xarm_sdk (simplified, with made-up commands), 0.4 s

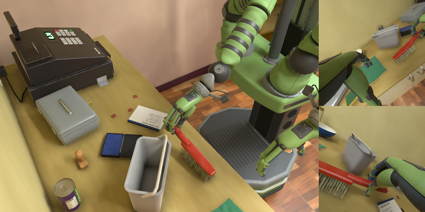R 631 259 79, 38 3 -92, 91 15 38, 19, tips 14 26 147, 24 59 144, 7 61 144. L 469 579 192, 0 0 -100, -100 0 0, 118, tips 15 27 141, 23 -110 144, 6 -110 144. Camera 958 883 868, -28 -67 -69, -91 41 -2
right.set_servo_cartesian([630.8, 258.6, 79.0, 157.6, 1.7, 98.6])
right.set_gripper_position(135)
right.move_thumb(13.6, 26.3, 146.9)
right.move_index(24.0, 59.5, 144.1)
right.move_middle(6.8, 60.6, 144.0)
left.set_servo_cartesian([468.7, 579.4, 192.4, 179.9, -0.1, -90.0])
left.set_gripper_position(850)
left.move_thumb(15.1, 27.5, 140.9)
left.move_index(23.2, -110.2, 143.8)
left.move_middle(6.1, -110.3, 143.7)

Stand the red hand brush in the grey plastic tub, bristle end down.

right.set_servo_cartesian([642.4, 264.4, 189.5, 151.9, 10.9, 101.7])
right.set_gripper_position(27)
right.move_thumb(18.8, 56.2, 143.8)
right.move_index(20.4, 39.1, 135.6)
right.move_middle(6.1, 48.3, 138.8)
left.set_servo_cartesian([468.8, 579.5, 192.3, 179.9, -0.1, -90.0])
